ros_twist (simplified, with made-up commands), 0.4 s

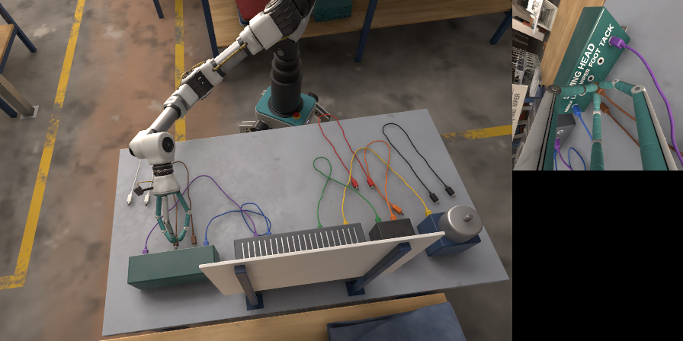R 88 -992 60, 47 -66 -59, -33 48 -81, 7, tips 0 -7 197, 10 4 199, -12 5 199. Base. Camera 506 -1121 1039, -27 40 -87, 88 47 -6

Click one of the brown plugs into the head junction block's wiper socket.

twist: {linear: {x: 0.011, y: -0.016, z: -0.003}, angular: {x: 0.07, y: 0.06, z: -0.02}}
gripper: {position: 0.012}
thumb: {thumb_x: 0.000, thumb_y: 0.000, thumb_z: 0.000}
index: {index_x: -0.001, index_y: -0.001, index_z: -0.002}
middle: {middle_x: 0.000, middle_y: 0.000, middle_z: 0.000}
cmd_vel: {linear: {x: 0.000, y: 0.000}, angular: {z: 0.000}}
